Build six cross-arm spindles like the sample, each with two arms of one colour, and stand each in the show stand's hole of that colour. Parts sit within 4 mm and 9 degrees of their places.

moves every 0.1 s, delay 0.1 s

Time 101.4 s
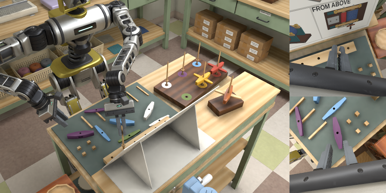C542 R422714448548588509519500402026e330662472 L482707426511583445402500480005e489659527

R500520501 L500481500
R500528501 L506473507500499500500
R500528500 L516473518500497500500
R500521500 L527479528500495500500
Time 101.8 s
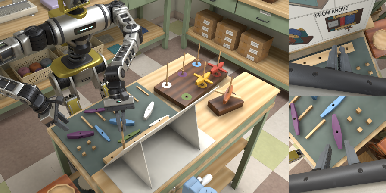C542 R422721448548588509519500402031e330663472 L483701427512583445402500480005e491655528

R500510500 L533488535500494501500
L535494538501493501500
L535497539501493500500
L535498539501493500500e534489532
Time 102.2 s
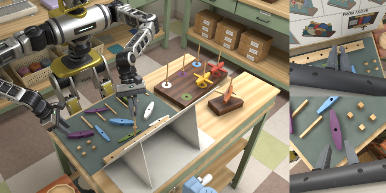C542 R422726448548588509519500402031e331664471 L496694441516583446404500471005e510648539

L536499539501493500500
L536500538501492500500
L536500538500492500500
L536499539500493500500
